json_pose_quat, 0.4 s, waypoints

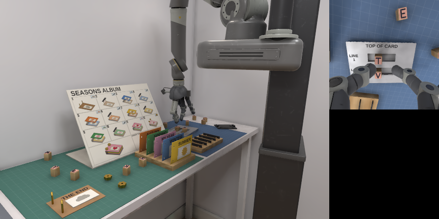R 400 -270 882, -2 -6 -100, -5 -100 6, 29, tips 0 -28 176, 30 123 159, 0 25 178, -30 118 163. Base. Camera -97 837 1176, 46 -87 -20, -88 -47 1
{"arm": {"position": [0.400, -0.270, 0.882], "rotation": [0.028, 0.999, -0.026, -0.010], "gripper": 0.029, "thumb": [0.000, -0.028, 0.176], "index": [0.030, 0.123, 0.159], "middle": [0.000, 0.025, 0.178], "ring": [-0.030, 0.118, 0.163]}, "base": [0.000, 0.000, 0.000]}

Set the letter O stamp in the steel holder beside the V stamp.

{"arm": {"position": [0.377, -0.360, 0.893], "rotation": [0.016, 0.992, -0.103, -0.074], "gripper": 0.030, "thumb": [0.000, -0.027, 0.176], "index": [0.030, 0.124, 0.157], "ring": [-0.030, 0.125, 0.157]}}
